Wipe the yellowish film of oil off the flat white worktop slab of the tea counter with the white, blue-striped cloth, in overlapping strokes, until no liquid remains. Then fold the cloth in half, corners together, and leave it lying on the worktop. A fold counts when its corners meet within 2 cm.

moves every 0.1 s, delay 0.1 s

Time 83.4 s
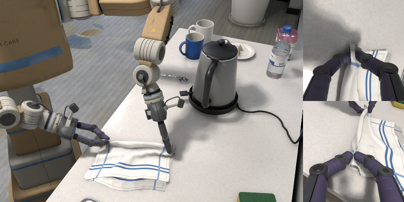C540 R458683420590543496504482402000t500491647i500507648e353616405 L508684412527582450504447415000t500509647i500493647e506601494

hold
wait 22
R498495500 L498493500501500500500
R498490498501500500500 L498488498501500499500
R497484494 L497483495501499498500
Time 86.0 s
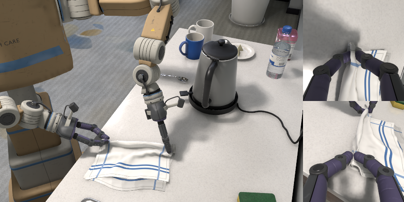C540 R458682420590543496504482402000t500491647i500507648e353615405 L508683412527582450504447415000t500509647i500493647e506601494

R497480491501500501500 L496480491502498498500
R496476486502500501500 L496477486502498497500
R495473482 L495475481502499497500
R494472479502500500500 L494474477503498497500
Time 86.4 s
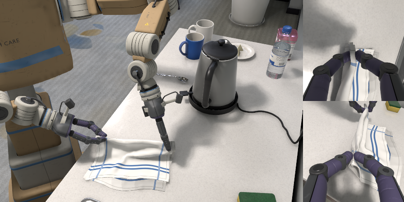C540 R457673415590544497504485401000t500491647i500507648e351609403 L507674406531583453503449414000t500509647i500493647e503596488

R494471476502500501500 L493473473503498497500e480481466
R494471473502500501500 L493474470503498496500
R494473473 L493475470503498496500
R495474472502500500500 L493476469503498496500
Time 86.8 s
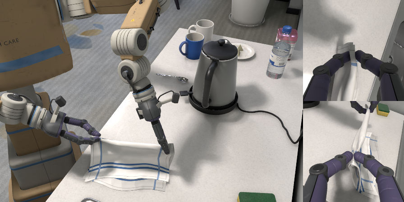C540 R455661403589545498504488401000t500491647i500507648e345600399 L505663394536583458503453412000t500509647i500493647e496588475

R495476473502500501500 L493477469502498496500
R495479475502500501500 L493481470502498496500t500484492i500522489
R496482478 L494484471502498496500
R496487482501500500500 L495488476502499496500
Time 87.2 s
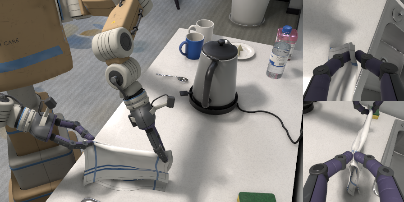C540 R453653393589546499504491401000t500491647i500507648e340595397 L503655381540583462504457410000t500509647i500493647e482585460

R497490485501500500500 L495491480501499497500t500482491i500525487
R497494489501500500500 L496495485501499497500t500479490i500528484
R497496491 L497497489t500485493i500520490
R497497494 L497497494
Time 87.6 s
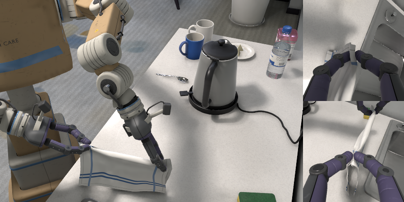C540 R453649385588547500504492400000t500491647i500507648e339594396 L502652371544583466504460408000t500509647i500493647e470586450

R498498498501501500500 L498497498
L498498500499499499500
R499499501500500500500
L499499502500500499500
